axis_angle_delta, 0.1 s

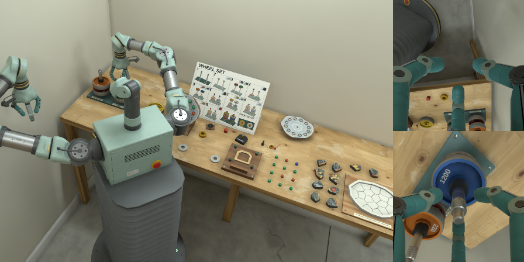R 626 -174 164, 0 0 -100, -75 66 0, 46, tips 0 -31 146, 27 15 146, -27 15 146. L 356 334 311, 0 0 -100, 50 87 0, 42, tips 0 29 146, 25 -15 147, -25 -15 147. Base. Camera -946 373 1409, 59 -41 -70, -49 -87 10

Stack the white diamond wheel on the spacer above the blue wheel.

right position: -0.1 -0.4 5.3; rotation: -0.09 0.08 0.99 0.7; gripper: 8.6; thumb: 0.0 -2.3 0.0; index: 2.0 1.2 0.0; middle: -2.1 1.2 0.0
left position: 0.0 0.0 0.0; rotation: -0.79 0.62 0.00 0.1; gripper: 4.1; index: 0.0 0.0 0.0; middle: 0.0 0.0 0.0
base: 0.0 0.0 0.0
